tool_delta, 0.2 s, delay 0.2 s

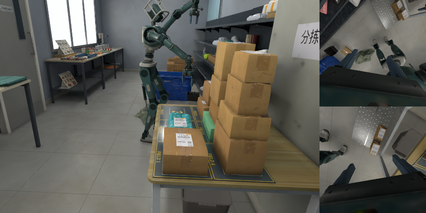R 270 445 1898, 1 100 1, 56 0 -83, 110. L 365 -105 2436, -2 100 2, -79 0 -61, 84. Base. Camera 1307, 1 34 94, 100 -3 0

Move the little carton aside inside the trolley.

R500500500500500500500 L500499501500500500500 B599555423
